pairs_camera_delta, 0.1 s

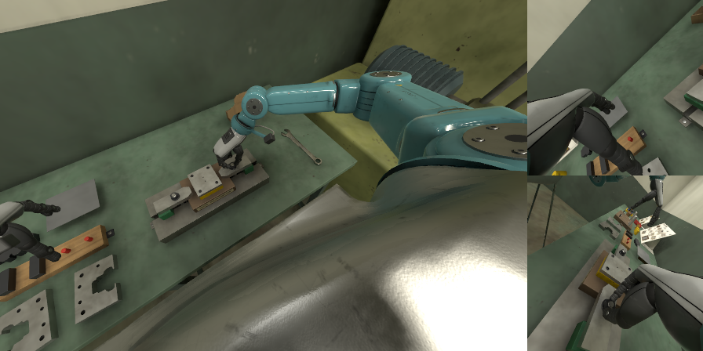R -106 -38 587, 1 51 86, -92 35 -19, 6, tips 15 32 123, 16 61 124, 7 44 63. L -458 122 380, 0 51 86, 55 72 -42, 96, tips 15 12 123, 21 -106 124, 4 -106 125. Base. Head -34 59. Camera 1440, 0 -51 -86

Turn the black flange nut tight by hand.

R: position x=-1 y=+2 z=+0 rotation rx=+0.0 ry=+11.2 rz=+19.9 grip=-6 thumb thumb_x=+2 thumb_y=+12 thumb_z=-3 index index_x=+2 index_y=-11 index_z=-4 | L: position x=+0 y=+0 z=+0 rotation rx=-0.1 ry=+0.0 rz=+0.0
